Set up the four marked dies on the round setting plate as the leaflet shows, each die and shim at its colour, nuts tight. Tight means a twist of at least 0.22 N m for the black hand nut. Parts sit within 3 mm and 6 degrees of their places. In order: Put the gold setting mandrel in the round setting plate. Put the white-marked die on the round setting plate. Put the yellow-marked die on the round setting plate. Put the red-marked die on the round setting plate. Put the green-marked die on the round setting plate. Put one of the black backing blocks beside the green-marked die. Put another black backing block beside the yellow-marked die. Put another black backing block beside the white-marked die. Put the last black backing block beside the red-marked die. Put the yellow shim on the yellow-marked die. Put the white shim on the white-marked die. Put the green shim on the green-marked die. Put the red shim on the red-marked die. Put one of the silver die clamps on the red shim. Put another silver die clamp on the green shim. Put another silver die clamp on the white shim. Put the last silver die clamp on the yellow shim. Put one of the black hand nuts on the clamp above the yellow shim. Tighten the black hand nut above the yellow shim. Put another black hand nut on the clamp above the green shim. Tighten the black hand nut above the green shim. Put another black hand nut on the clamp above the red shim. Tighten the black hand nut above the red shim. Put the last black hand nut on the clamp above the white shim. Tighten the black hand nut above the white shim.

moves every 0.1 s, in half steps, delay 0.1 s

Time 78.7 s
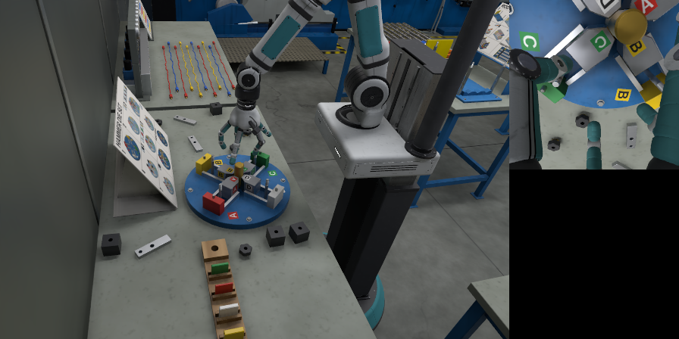C538 R502674508498600496417500556087t500451647i611464631m534545647r471540647l389464631e566531509

R472510606501512503500l497499497
R474512607501512503500
R474512607500512504500
R474512607500510504500
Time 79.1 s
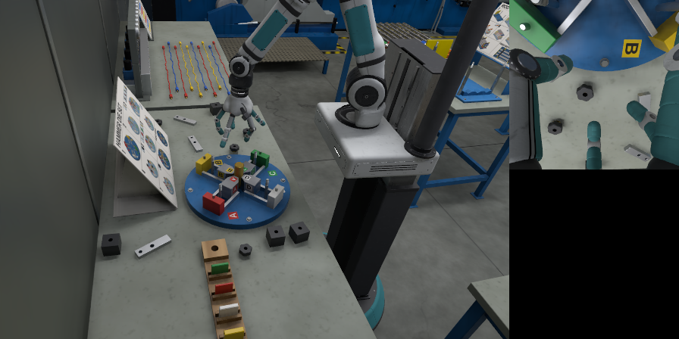C538 R495676531496600496423499564082t500451647i611464631m529540647r471540647l389464631e560534518

R474514607501510503500
R472514606501512503500
R473512604500512504500
R473512604498512504500
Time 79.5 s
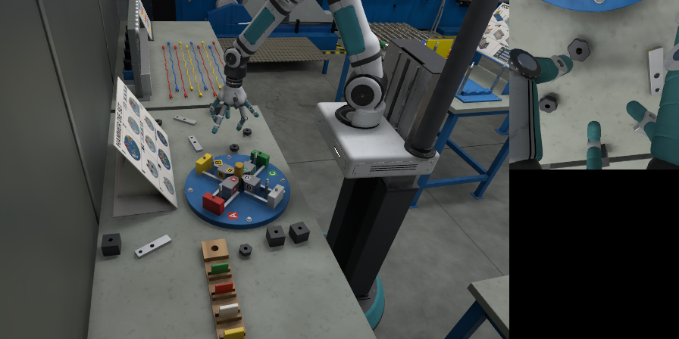C538 R488679554493600495428498570082t500451647i611464631m529540647r471540647l389464631e553539528

R473512604499512502500
R473512604501512503500
R473510604500510504500
R473510604500510504500
